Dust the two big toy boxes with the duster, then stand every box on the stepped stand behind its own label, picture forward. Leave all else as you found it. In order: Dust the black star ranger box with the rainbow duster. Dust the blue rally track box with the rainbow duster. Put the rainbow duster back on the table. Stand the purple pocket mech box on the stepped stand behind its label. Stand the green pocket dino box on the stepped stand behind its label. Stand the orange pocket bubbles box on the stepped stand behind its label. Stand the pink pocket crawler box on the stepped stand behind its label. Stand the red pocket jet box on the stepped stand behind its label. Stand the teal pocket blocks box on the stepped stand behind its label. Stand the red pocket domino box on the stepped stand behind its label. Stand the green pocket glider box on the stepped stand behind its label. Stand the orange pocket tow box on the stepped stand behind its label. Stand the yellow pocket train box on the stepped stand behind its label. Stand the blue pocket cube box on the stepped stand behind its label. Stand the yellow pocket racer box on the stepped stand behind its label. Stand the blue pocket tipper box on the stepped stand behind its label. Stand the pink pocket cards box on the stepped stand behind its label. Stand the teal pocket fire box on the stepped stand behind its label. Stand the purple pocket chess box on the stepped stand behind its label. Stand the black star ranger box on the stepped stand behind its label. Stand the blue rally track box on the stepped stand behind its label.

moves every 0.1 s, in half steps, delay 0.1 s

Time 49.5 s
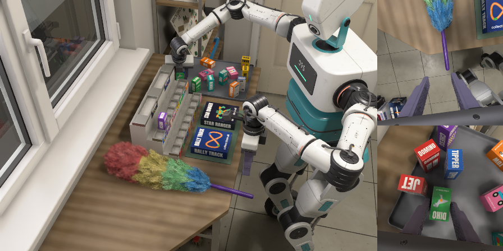C542 R487811674500594534600500501045e550714674 L547768490500600500526500597050e598707435

hold
R500500500500500500497
hold
R500500500500500500497
hold
hold
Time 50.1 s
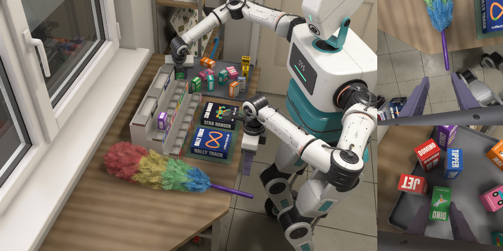C542 R487811674499594534600500501039e551714674 L547768490500600500526500597050e598707435

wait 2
R500476500
R500450500
R500422500
R500410500
R500422500e512466507
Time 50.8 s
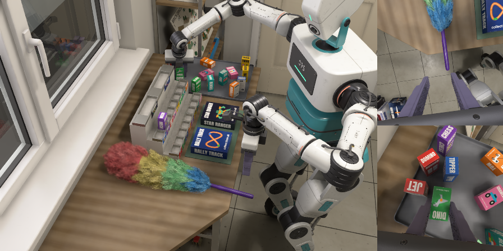C542 R487804674499594534600500501039e553711676 L547768490500600500526500597050e598707435

R502446501e505478503
R500472500e502492501
hold
hold
hold
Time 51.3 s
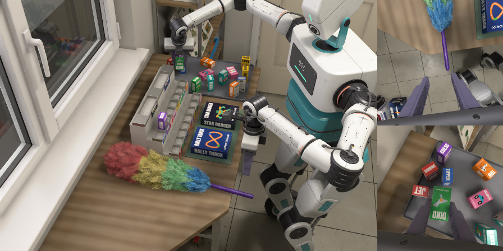C542 R487788674499594534600500501039e555706678 L547768490500600500526500597050e598707435

R501476498501508503500
R501450494500518507500
R504436477499528513500
R512438456498536520500
R518460431497538524500
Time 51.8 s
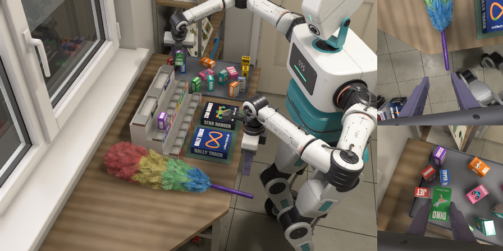C542 R487781673499594534600504491039e556703678 L547768490500600500526500597050e598707435

R523486411498538527500
R523500395497538528500e488486486
R522504385495538532500
R519506379492540537500
R517508378489540538500
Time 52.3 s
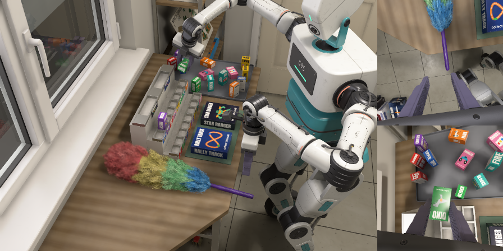C542 R493775647485593534584530455039e555700677 L547768490500600500526500597050e598707435

R510506378485538540500
R506504378484538542500e452490436
R501504377483538544500e447492422
R497504377479536546500e447502410
R491504376477532549500e450510400
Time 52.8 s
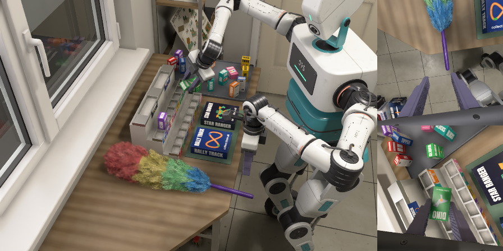C542 R496776613462586533546549426039e543698660 L547768490500600500526500597050e598707435

R483502376474532552500e455516389
R476500376470530554500
R472500379469526556500
R472510388468522558500
R472524402464520560500e493552386
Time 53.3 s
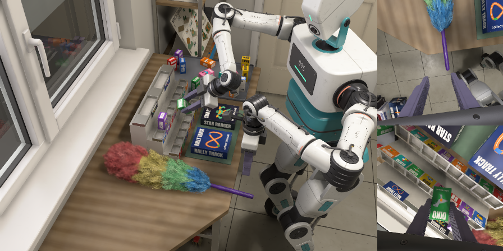C542 R491777579432567529499538408039e531704629 L547768490500600500526500597050e598707435

R476550432462516559500e502560399
R483568462465512554500e511566416
R492566486477506535500e513556440
R497550498488502516500e509536470
R498528503
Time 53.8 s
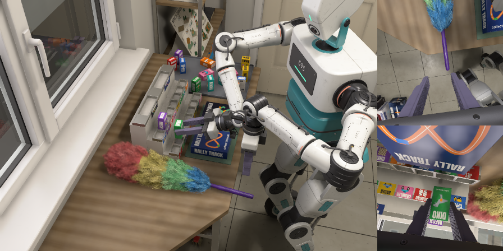C542 R486790562410536524475503403039e533720604 L547768490500600500526500597050e598707435

hold
R499500502500500500500
hold
hold
R499508502
